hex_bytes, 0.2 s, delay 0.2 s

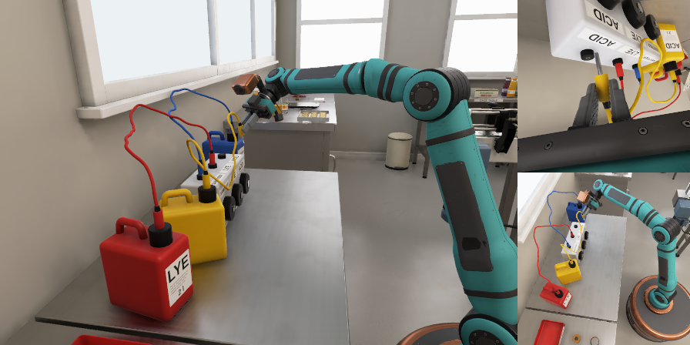R -59 252 1151, -59 61 -53, 67 0 -74, 16. Camera 497, -1 34 94, 100 2 0

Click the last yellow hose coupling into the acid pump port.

8067B38FD7FD79E806FFF
